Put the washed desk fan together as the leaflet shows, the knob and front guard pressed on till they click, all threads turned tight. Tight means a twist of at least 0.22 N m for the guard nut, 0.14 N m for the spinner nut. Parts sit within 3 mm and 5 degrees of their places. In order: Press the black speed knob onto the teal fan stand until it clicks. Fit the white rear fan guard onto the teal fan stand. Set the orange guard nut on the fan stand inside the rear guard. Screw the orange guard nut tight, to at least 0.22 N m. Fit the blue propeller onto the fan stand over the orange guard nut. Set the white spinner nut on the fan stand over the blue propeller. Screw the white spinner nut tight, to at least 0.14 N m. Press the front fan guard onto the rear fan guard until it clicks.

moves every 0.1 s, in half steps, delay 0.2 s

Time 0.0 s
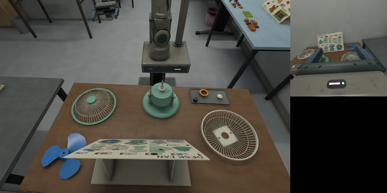C552 R442582440502507400400506498110e510529475

hold
B500500502
B500500508
B500500516
B500500526
B500500534
B500500541
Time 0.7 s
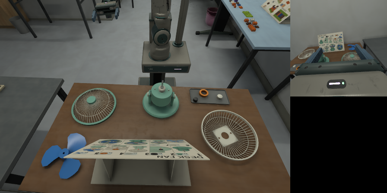C552 R444582438505507400400506495110e510529475

R502500498 B500500547
B500500554
B500500561
B500500566
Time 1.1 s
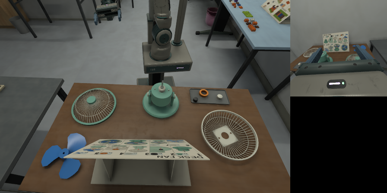C552 R452582428520507402402506481110e512529474

B500500571
B500500576
B500500580
B500500583
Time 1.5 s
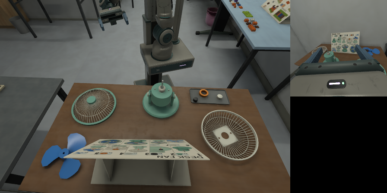C552 R463582417536507407407506464110e515529472

B500500585
B500500587
B500500588
B500500588
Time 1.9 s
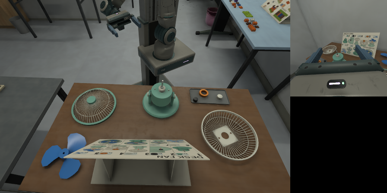C552 R482582405557507418418506443110e519529472

B500500587
B500500585
B500500582
B500500579
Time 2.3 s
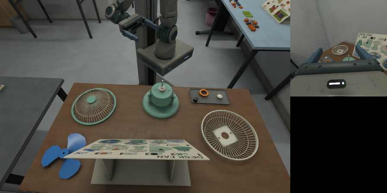C552 R504582398576507435435506424110e523529472

B500500575
B500500571
B500500565
B500500559
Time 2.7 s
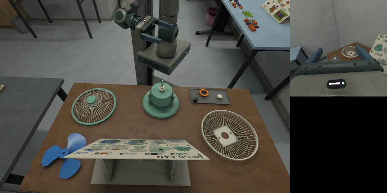C552 R524582397588507454454506412110e526529473

B500500552
B500500546
B500500538
B500500531
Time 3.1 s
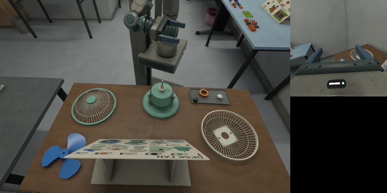C552 R539582399595507469469506405110e528529474

B500500522
R498500500 B500500514
hold
R498500498 B495500495
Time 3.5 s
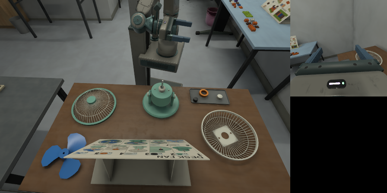C552 R547582400597507477477506403110e529529474

B485500481
B472501464
B461502449
B452503439
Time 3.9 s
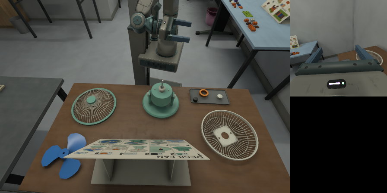C552 R541582401597508475475506403110e523529476

R496500502 B445503433
B440504427
B438504424
R500500500 B439504425
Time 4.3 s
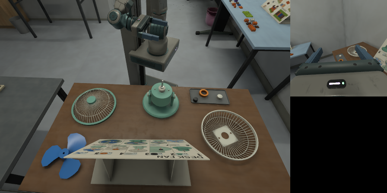C552 R505582407591507458458506410110e500529484

B443504431
B450503437
B458503448
B468502462
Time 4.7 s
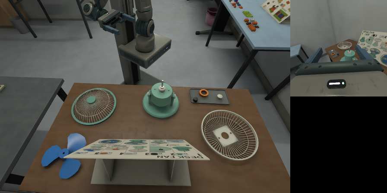C552 R465582422579507440439506421110e478529497

R504500498 B479501476
B491501492
hold
hold
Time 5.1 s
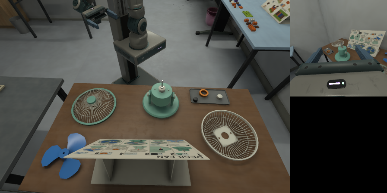C552 R447582432573507432431506427110e470529504

hold
hold
hold
R521504471502500504460 B500500500
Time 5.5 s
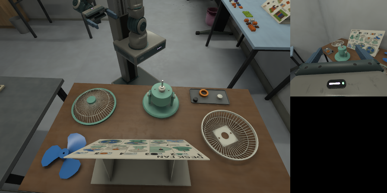C552 R448582432573507432432506427110e470529504

R544510445504500506460
R564514426506500508460
R570518422508500508474
R576522422508500510500
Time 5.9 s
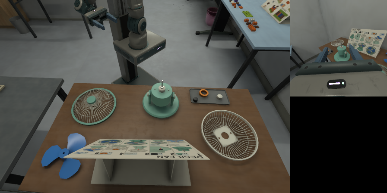C552 R456584422573512433432505427058e472529505

R578524424506500510500
R580526429506502510500
R582530433508502510500
R586534437508500510500
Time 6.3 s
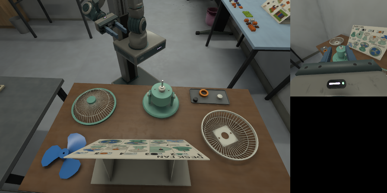C552 R472588406572520434432505427044e474528503

R588538439506500510500
R588540443506500510500
R588542449506500510500
R591546455506500510500
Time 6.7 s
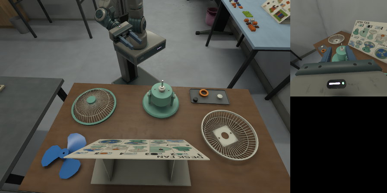C552 R490596394571528435432504427044e475529498

R593550459508502512500
R593552465508502512500
R591556471506500510500
R589560475506500510500
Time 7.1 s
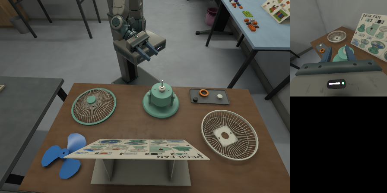C552 R512607384568537437431502427044e477530490

R589564479506500510500
R590566485506500510500e514516444
R588570489508500510500
R582574495508500510500
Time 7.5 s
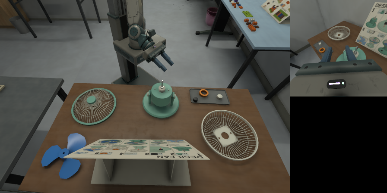C552 R529619380566544439432501427044e480533479

R582578499506498510500
R576582502506500510500
R570586502506500510500
R560592504506500510500
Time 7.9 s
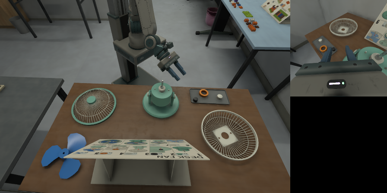C552 R546635380563551442432501427044e487538466

R550592502506500508500
R534576499506500506500
R520556497504500506500
R506530498
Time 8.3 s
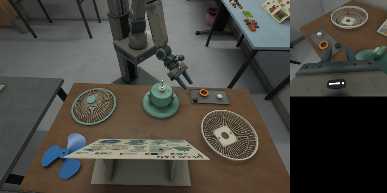C552 R557653380560558445432500427044e497547455

hold
hold
hold
hold
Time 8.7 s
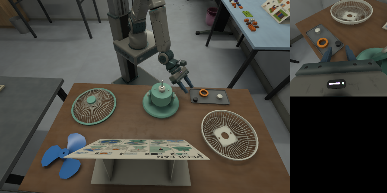C552 R558657379559559445432500427044e500549453

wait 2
R518510487
R535518473
R541526467
R535524471
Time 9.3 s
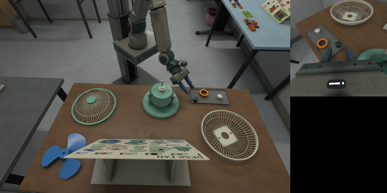C552 R562660376559559445432500427044e502551451

R525524479
R518524485
R512524490
R510522490
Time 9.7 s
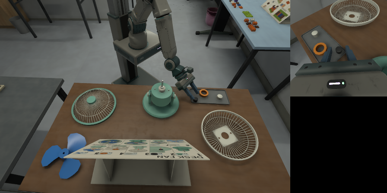C552 R567664372559559445432500427044e506557446

R506516494
hold
hold
hold
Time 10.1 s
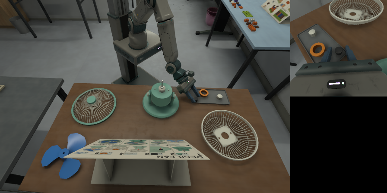C552 R568668371559559445432500427044e508560444

R500500500500500500460
R500500500500500500460
R500500500500500500460
R500500500500500500490
R500498502500500500490
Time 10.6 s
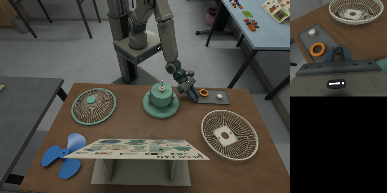C552 R568668371559559445432500427025e508560444

R500498500500500500490
R500500500
hold
hold
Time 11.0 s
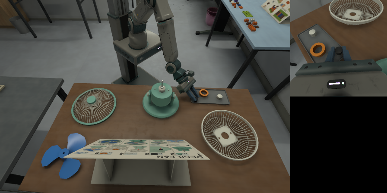C552 R568668371559559445432500427025e508560444

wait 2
R498466502e474480511
R490432504e457458525
R468410511e443442542
R451410520502498498500e434438552
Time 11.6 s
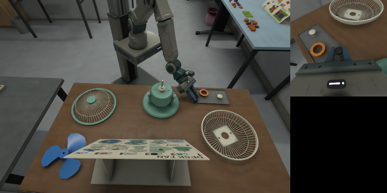C552 R568663371559559445432500427025e504556447

R431418528e426440558
R417430535e426446560
R405450541e432454558
R399468543e440462556
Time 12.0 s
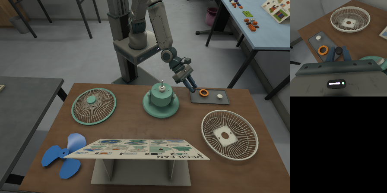C552 R556645376560559445432500427025e490543458

R395490545e451472546
R395508545e461482533
R397526543e467492517
R399540541
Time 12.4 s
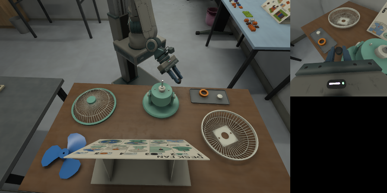C552 R535640385560559445432500426025e480537469

R407554541
R415560537
R433558528
R453548519
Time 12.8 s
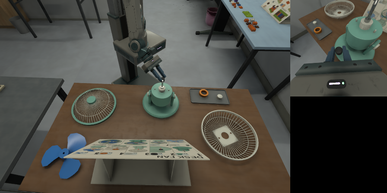C552 R513651394560559445432500426025e473538466

R476530511
hold
hold
hold
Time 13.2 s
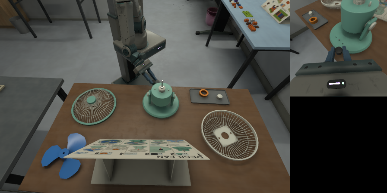C552 R506658397560559446432500426025e470542461

hold
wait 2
R515500484
R533500469
R543500459
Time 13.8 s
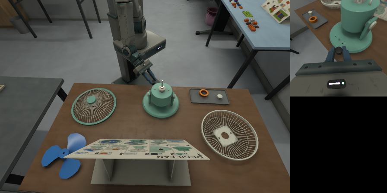C552 R507657396560559445432500426025e470542461

R543500457
R539500461
R533502467
R519506481
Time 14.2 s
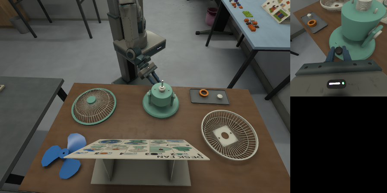C552 R515657388560559446432501426025e474544456

R508512492
R500516500e492512486
R498516500e492512484
R498516500
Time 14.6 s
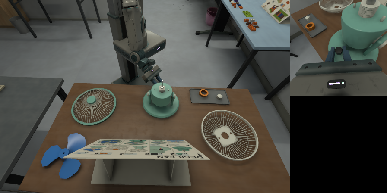C552 R519659384560559446432500426025e475546453

R500516502
hold
R502508498
hold
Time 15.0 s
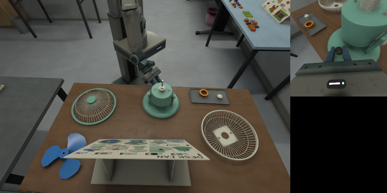C552 R519662385560559445432500426025e474548451

hold
R500504500
R500508500
R500510500
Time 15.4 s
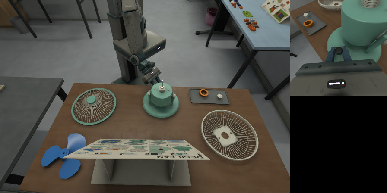C552 R519663385560559445432500426025e474548451

R500514500
hold
hold
R502504498
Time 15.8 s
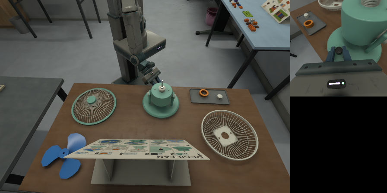C552 R519663385560558445432500426025e474549450

R500496498
R500494498
hold
hold
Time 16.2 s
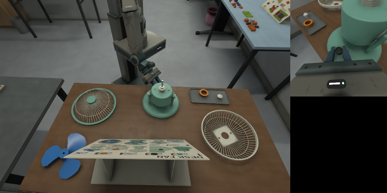C552 R519663385560559446432500426024e475548451

R500494498498500498518
hold
R500494500
hold
hold
